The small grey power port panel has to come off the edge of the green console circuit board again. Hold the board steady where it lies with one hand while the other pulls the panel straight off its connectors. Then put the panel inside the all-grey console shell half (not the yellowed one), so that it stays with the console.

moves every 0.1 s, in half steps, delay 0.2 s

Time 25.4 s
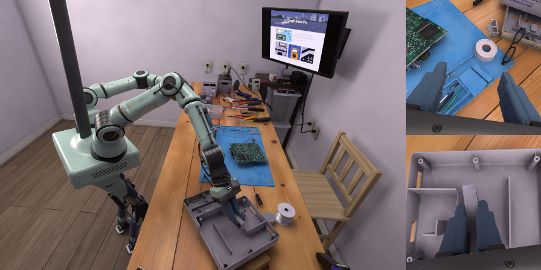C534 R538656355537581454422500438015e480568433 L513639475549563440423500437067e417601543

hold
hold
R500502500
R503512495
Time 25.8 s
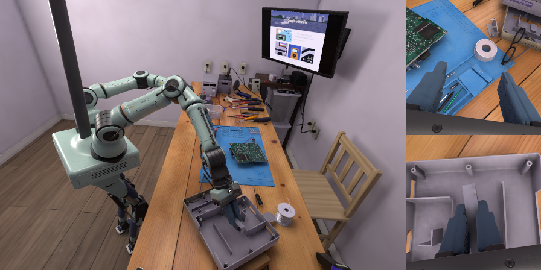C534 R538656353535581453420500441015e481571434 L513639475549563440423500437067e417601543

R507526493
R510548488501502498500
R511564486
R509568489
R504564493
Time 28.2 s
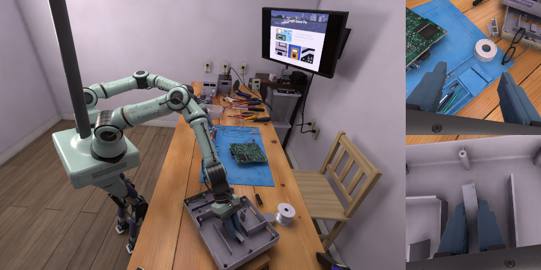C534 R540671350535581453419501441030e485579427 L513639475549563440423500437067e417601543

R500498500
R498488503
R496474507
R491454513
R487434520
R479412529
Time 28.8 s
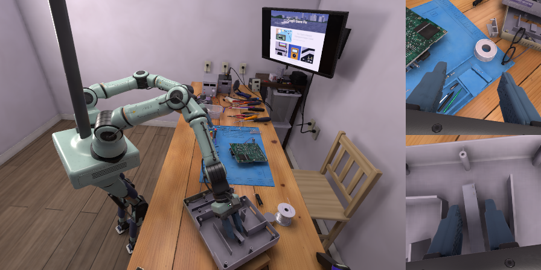C534 R540670351535581452419500441031e485578428 L513639475549563440423500437067e417601543

R472396536
R467388543
R467392543e455450576
R472410536e464466567
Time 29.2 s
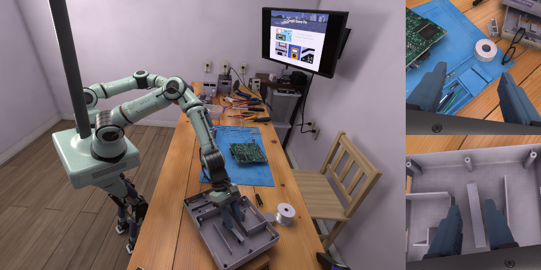C534 R537658355535581453419501441031e481570434 L513639475549563440423500437067e417601543

R480432527e474480555
R487458516
hold
hold
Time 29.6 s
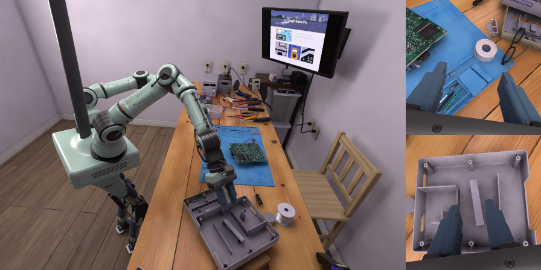C534 R533643361535581453419501441031e474563444 L513639475549563440423500437067e417601543

hold
hold
hold
hold
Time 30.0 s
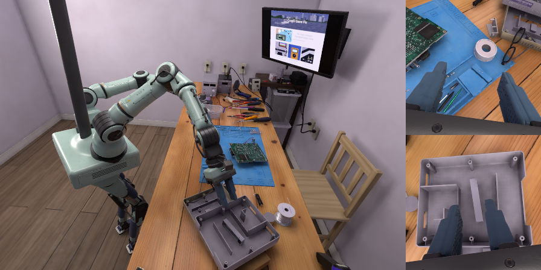C534 R532641361535581453419501441031e473562446 L513639475549563440423500437067e417601544

hold
hold
hold
hold
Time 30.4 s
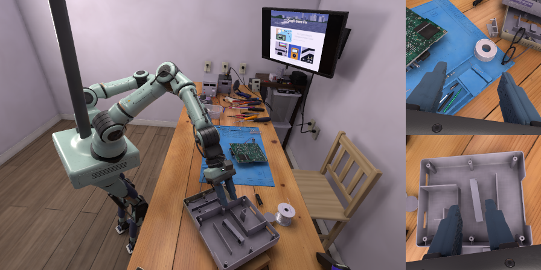C534 R532641361535581453419501441031e473562446 L513639475549563440423500437067e417601544

hold
hold
hold
hold
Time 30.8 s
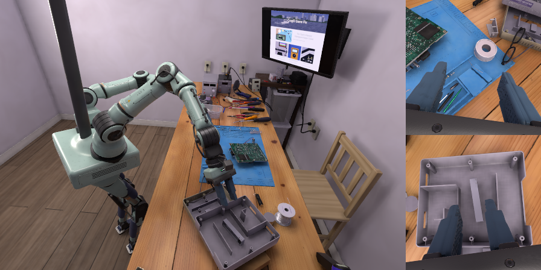C534 R532641361535581453419501441031e473562446 L513639475549563440423500437067e417601544

done
